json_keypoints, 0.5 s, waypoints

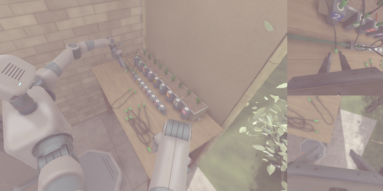R 406 -444 261, 0 0 -100, 0 -100 0, 128. L 741 525 56, 19 -38 -90, 15 -90 41, 31. Base. Camera 219 -554 885, 40 56 -73, 81 -59 -1
{"right": {"points": [406.2, -444.1, 380.6, 405.9, -370.0, 260.7, 406.1, -518.0, 260.5]}, "left": {"points": [718.4, 571.3, 164.7, 744.7, 502.4, 66.7, 736.9, 548.0, 45.7]}, "base": [0.0, 0.0, 0.000]}

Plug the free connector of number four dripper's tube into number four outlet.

{"right": {"points": [407.2, -445.0, 379.8, 406.9, -370.8, 259.9, 407.1, -518.8, 259.6]}, "left": {"points": [744.2, 545.5, 136.7, 762.0, 487.4, 31.4, 759.9, 523.8, 18.1]}, "base": [0.1, 0.0, 0.000]}
